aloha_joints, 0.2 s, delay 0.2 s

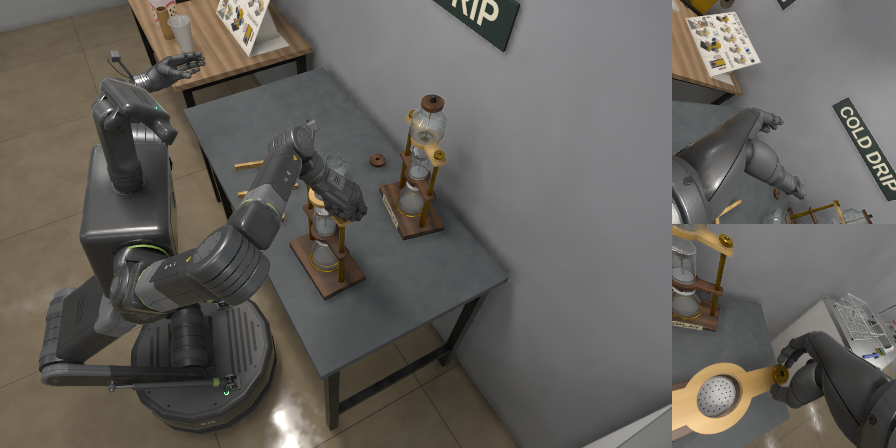R joints 148 27 -114 104 94 -85 95, 503 -118 328, -1 -1 -100, 90 -43 0, 34, tips 15 22 124, 24 71 125, 6 71 125, -10 40 65, -22 39 59. L joints -6 22 110 143 91 -79 87, 199 491 368, 95 -30 12, -31 -95 7, 96, tips 15 12 123, 21 -106 124, 4 -106 125, -13 -107 122, -28 -104 102. Torso joints 180. Base. Camera 336 -750 1138, 14 59 -79, 97 -23 0
[-0.112, 0.390, 1.916, 2.501, 1.592, -1.386, 1.512, 1.00, 0.015, 0.012, 0.123, 0.021, -0.106, 0.124, 0.004, -0.106, 0.125, -0.013, -0.107, 0.122, -0.028, -0.104, 0.102, 2.584, 0.467, -1.996, 1.822, 1.648, -1.475, 1.656, 0.35, 0.015, 0.022, 0.124, 0.024, 0.071, 0.125, 0.006, 0.071, 0.125, -0.010, 0.040, 0.065, -0.022, 0.039, 0.059, 0.180, 0.000, 0.000, 0.000]

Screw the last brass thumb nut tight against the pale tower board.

[-0.112, 0.389, 1.914, 2.500, 1.590, -1.386, 1.511, 1.00, 0.015, 0.012, 0.123, 0.021, -0.106, 0.124, 0.004, -0.106, 0.125, -0.013, -0.107, 0.122, -0.028, -0.104, 0.102, 2.424, 0.751, -1.826, 1.853, 1.732, -1.130, 0.660, 0.35, 0.015, 0.022, 0.124, 0.024, 0.071, 0.125, 0.006, 0.071, 0.125, -0.010, 0.041, 0.065, -0.022, 0.039, 0.059, 0.180, 0.000, 0.000, 0.000]
